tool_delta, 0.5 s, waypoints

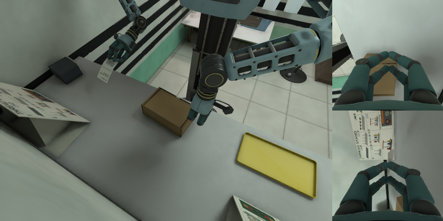R -260 492 645, -56 35 -75, 21 94 28, 0, tips 18 -5 131, 19 7 131, -19 5 130, -19 -7 130. L 117 505 313, -1 100 -3, -59 -3 -81, 0, tips 19 9 130, 19 -5 130, -19 -3 131, -19 10 131. Base. Camera 653, -1 82 57, 100 1 0

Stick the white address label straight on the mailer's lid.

R279507477495498500501t500509496i500487494m500491496r500509496 L499501501t500499500i500504499m500504498r500497499 B500500500
